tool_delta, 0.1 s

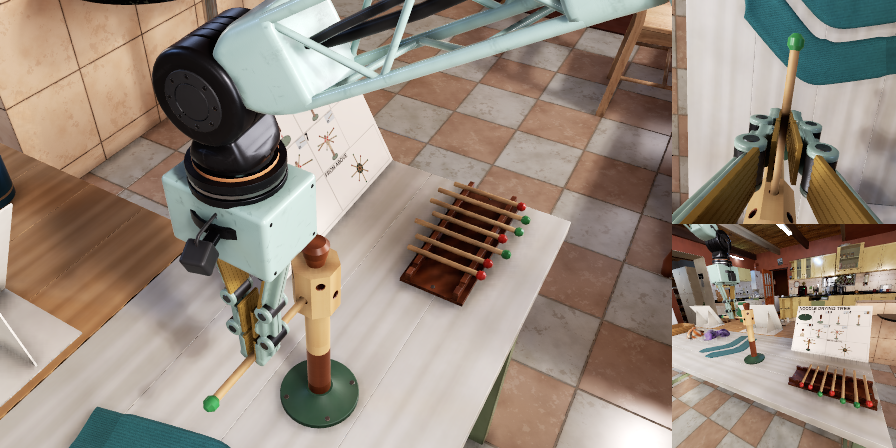R -88 598 459, 0 100 0, -84 0 54, 8. Camera 856, 0 67 74, 100 0 0

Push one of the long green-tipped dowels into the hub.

R495500500500500500492
